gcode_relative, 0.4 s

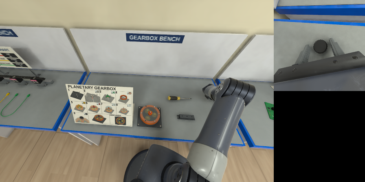R 752 -124 20, 52 -44 -73, -65 -76 -1, 58. Base. Camera 7 190 752, 53 30 -80, 49 -87 0

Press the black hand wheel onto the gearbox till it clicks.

G91 G1 X0.1 Y-0.2 Z-0.4 A0.0 B0.0 C0.0 S30.4
